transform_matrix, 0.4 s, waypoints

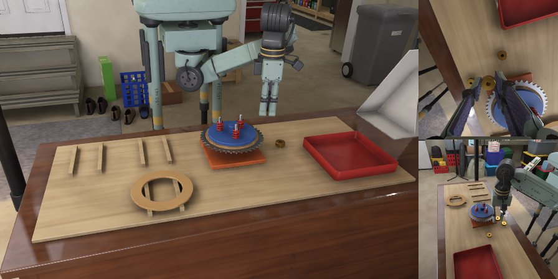R 694 123 115, 0 0 -100, 96 -27 0, 25. Base. Camera 1520 -257 520, -84 21 -50, 24 97 1
matrix: 0.273 0.962 0.002 0.694 0.962 -0.273 -0.003 0.123 -0.002 0.003 -1.000 0.115; gripper: 0.025
base: 0.000 0.000 0.000

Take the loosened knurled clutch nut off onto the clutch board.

matrix: 0.553 0.833 0.001 0.688 0.833 -0.553 -0.003 0.153 -0.002 0.003 -1.000 0.038; gripper: 0.016
